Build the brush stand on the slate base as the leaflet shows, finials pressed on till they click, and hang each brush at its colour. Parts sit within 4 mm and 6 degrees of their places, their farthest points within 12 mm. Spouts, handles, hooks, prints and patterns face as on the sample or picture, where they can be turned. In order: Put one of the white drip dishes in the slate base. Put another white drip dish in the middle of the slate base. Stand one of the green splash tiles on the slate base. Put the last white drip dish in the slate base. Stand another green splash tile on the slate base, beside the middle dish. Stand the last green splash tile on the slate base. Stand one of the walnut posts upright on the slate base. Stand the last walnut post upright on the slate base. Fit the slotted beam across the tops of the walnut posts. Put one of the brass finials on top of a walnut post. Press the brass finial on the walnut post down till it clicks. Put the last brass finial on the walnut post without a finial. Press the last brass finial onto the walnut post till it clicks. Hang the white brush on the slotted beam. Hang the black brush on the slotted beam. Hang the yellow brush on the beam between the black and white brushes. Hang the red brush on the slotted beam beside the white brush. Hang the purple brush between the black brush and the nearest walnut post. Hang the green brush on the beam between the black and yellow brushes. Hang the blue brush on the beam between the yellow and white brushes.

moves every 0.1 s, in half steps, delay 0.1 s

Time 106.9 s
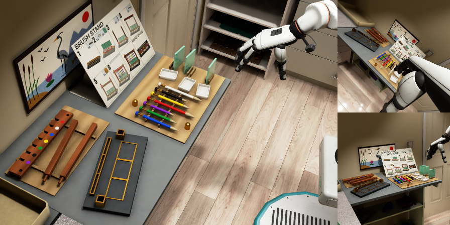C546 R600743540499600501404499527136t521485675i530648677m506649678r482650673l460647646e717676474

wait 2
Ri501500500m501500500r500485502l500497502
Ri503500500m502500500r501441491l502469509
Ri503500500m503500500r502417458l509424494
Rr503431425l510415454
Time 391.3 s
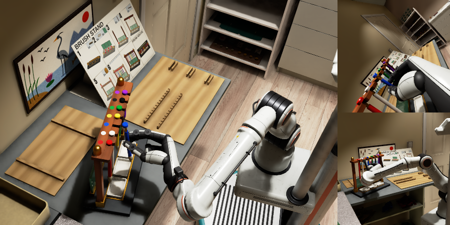C546 R485753461407507536536499593005t522554676i534580678m510580678r486561579l469559572e600735483

hold
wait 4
R501500504
hold
hold
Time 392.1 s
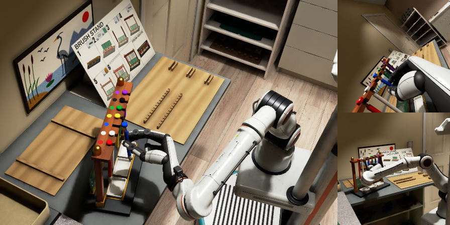C546 R485753461407507536536499593005t522554676i534580678m510580678r486561579l469559572e600735483

hold
R500502500498500501500t505531488m498486494
R496504501495498503500
R485504502
R476500506498500501500
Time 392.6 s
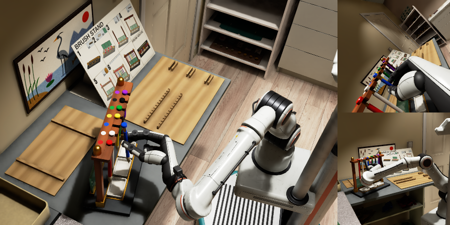C546 R484754461407507535535501594005t522554676i534580678m509580678r486561579l469559572e599735483

R474498506
R478498507
R484498504
R491502504
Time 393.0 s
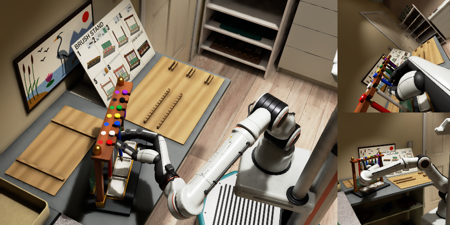C546 R478754462407507536536502593005t522554676i534580678m509580678r486561579l469559572e596737482

R497500503
R500498502
R502498500
hold
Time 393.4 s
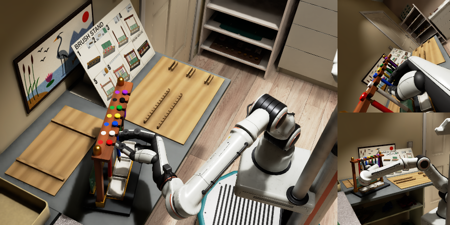C546 R477755462407507535536502593005t522554676i534580678m509580678r486561579l469559572e595737482

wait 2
Rt502516495i498491497m499493497
R501500502t499500500i500499500m500499500
Rt500499500i500501500m500501500
Rt500499500i500502500m500502500
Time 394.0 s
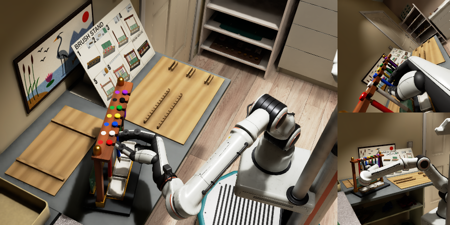C546 R477755462407507535536502593008t521552677i534581679m509581679r486561579l469559572e595737482

Rt500499499i500502499m500502499
Rt500498500i500503500m500503500
Rt500494500i500506500m500506500r500498505l501498503
R506498501t500495500i500505500m500504500l500498504
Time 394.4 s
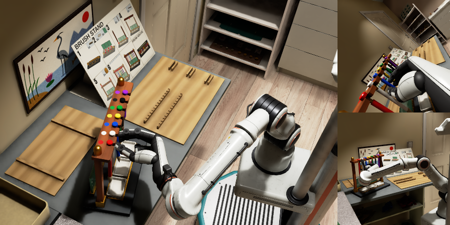C546 R477755462407507535536502593013t521550677i534584678m509584678r486561579l469559572e595737482

R516498500i500502500r500497509l501497508
R530496497r500499506l500499505
R545496495r500500505l501500503
R553498494r500500503l501500502
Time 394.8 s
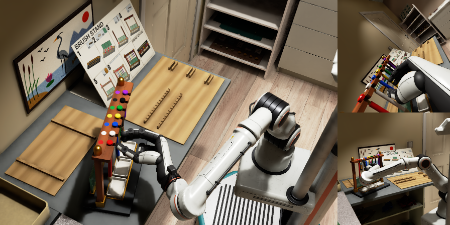C546 R481755461407507535535502594020t521546677i534587679m509587678r486558589l469556580e597736482

R546500497r500500503l501500502
R532500497r500500503l500500502
R514500501r500499502l500500502
Rr500499502
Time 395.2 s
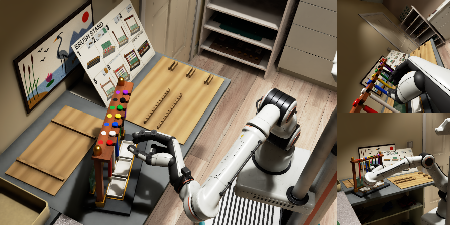C546 R490755460407507535535502594020t521546677i534587679m509587678r486558592l469556582e602733484

R501498502
Rl501499501
hold
hold
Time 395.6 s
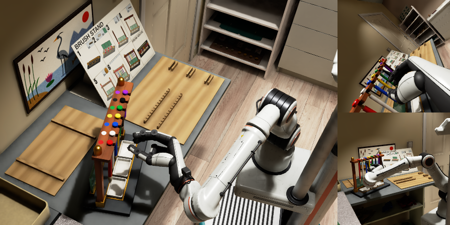C546 R490755460407507535536502593020t521546677i534587679m509587678r486557594l470556584e602733484

hold
hold
hold
hold
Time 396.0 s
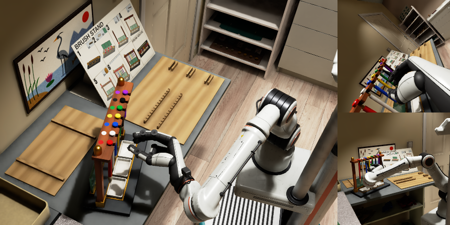C546 R490755460407507535536502593020t521546677i534587679m509587678r486557594l470555584e602733484

hold
hold
R503490513501504502500
R504478526501506502500
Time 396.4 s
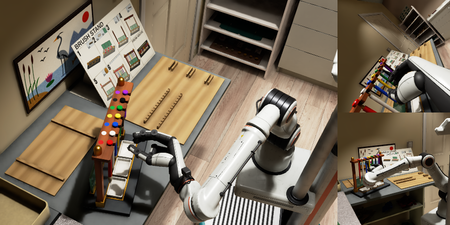C546 R490755460407507536536502593020t521546677i534587679m509587678r486557594l470555584e602733484

R506464541503510505500
R509454554502516507500
R507452557502516507500
R506454553504516507500
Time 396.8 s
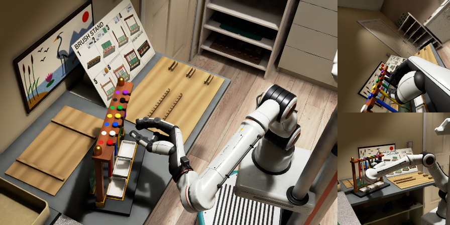C546 R491747470410503544544501590020t521546677i534587679m509587678r486557594l470555584e603731487

R506464543503514505500
R504478526501508502500
R503488513501504502500
R502496507
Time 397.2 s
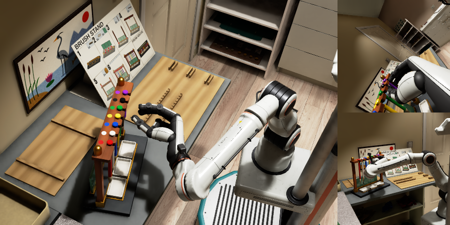C546 R492740478414500550550500586020t521546677i534587679m509587678r486557594l470555584e603730490

hold
hold
hold
R491498502500502502500
R483498504
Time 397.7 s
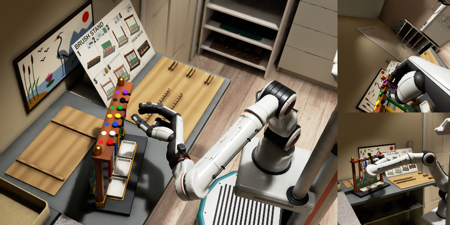C546 R493740478414499551551500586020t521546677i534587679m509587678r486557594l470555584e602730490

R480500505500502500500
R486498505
R491500502
R495498503
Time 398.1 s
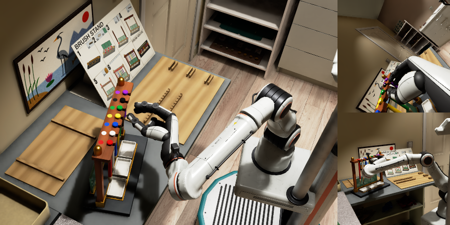C546 R489740479415499552552501585020t521546677i534587679m509587678r486557594l470555584e599732488

R495496503
R497498503
R497498503
R495498503
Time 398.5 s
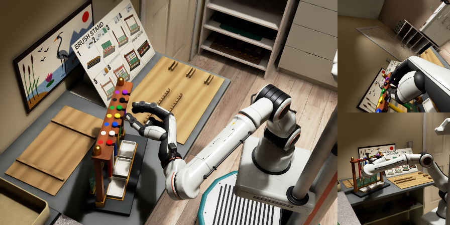C546 R487740479415499552552501585020t521546677i534587679m509587678r486557594l470555584e598733488

R495498503
R495498503
R495498503
hold
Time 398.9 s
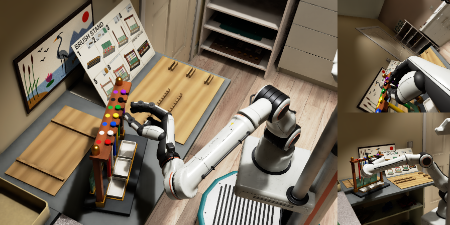C546 R486740479415499552552501585020t521546677i534587679m509587678r486557594l470555584e598733488

R498498501
hold
hold
R504500501
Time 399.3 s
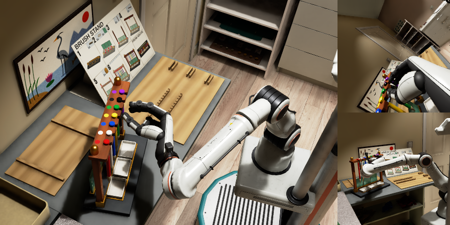C546 R485740479415499552552501585020t521546676i534587679m509587678r486557594l470555584e597734487

R506500501
R506498501
R506496501
R506498501
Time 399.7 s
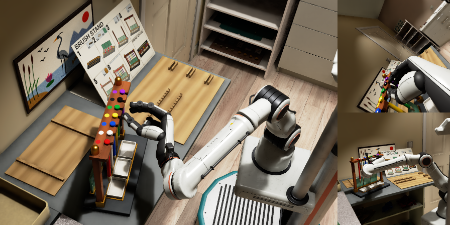C546 R485740479415499552552501585020t521546676i534587679m509587678r486557594l470555584e597733488

hold
R504498501
R504498501
R505498503
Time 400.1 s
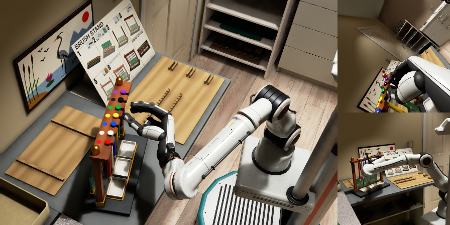C546 R486740479415499552552501585020t521546676i534587679m509587678r486557594l470555584e598733488

R505498503
hold
R504498501
hold
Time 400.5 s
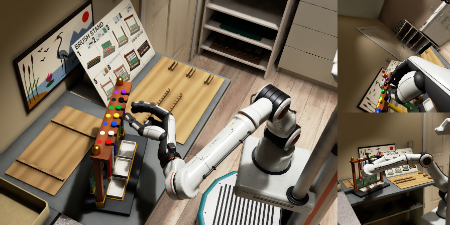C546 R486740479415499552552501585020t521546676i534587679m509587678r486557594l470555584e598733488

R506498501
hold
R508498502
R510500502
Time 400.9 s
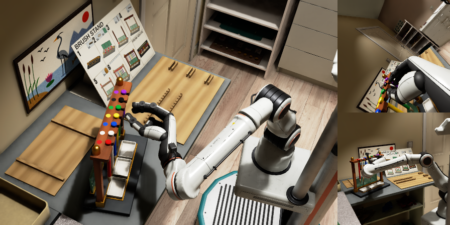C546 R487740479415499552552501585020t521546676i534587679m509587678r486557594l470555584e599733488

R516498500
R519498498
R515498499
hold
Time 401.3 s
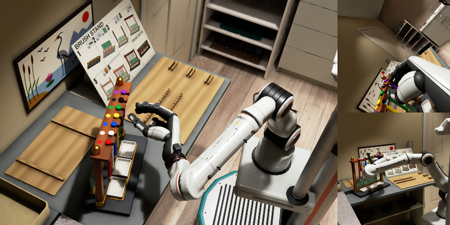C546 R490740478414499552552501586020t521546676i534587679m509587678r486557594l470555584e600732489

hold
hold
R518498500500496500500t500495500i500505499m500505499
R537498499500492500500t500489500i500511499m500511499
R561498496500488500500t500485500i500516500m500515500
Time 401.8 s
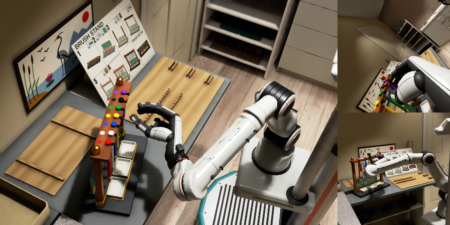C546 R493740478413498550550500587026t521543677i534589678m509590678r486557594l470555584e602731489

R576498494500486500500t500485500i500515500m500515500
R584498494498486500500
R577500496498486500500m500504500
R558500498500490500500
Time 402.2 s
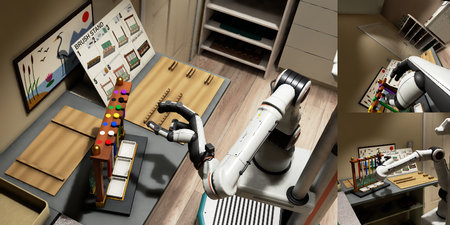C546 R509740476408499540540501592059t521527677i534606678m509607677r486557594l470555584e614724497

R537498499500494500500
R516498500
hold
R500500502
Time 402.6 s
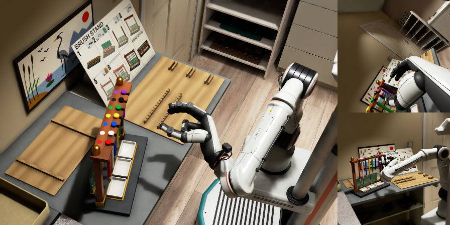C546 R515740475407498536536500593060t521526677i534607678m509607678r486557594l470555584e621721503

hold
hold
hold
hold
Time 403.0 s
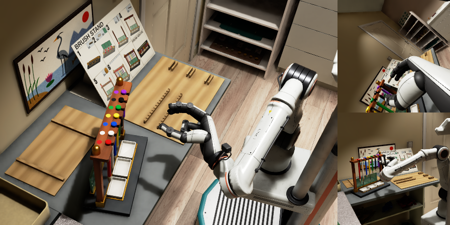C546 R515740475407498536536500593060t521526677i534607678m509607678r486557594l470555584e620721502

hold
hold
hold
hold
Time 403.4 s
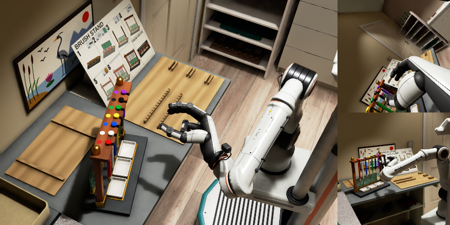C546 R515740475407498536536500593060t521526677i534607678m509607678r486557594l470555584e620721502

hold
hold
hold
hold
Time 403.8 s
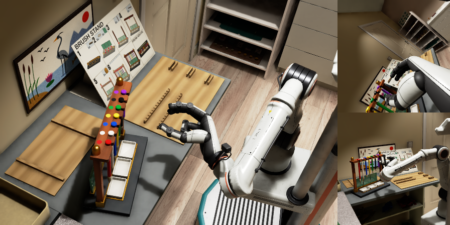C546 R515740475407498536536500593060t521526677i534607678m509607678r486557594l470555584e620721502

done
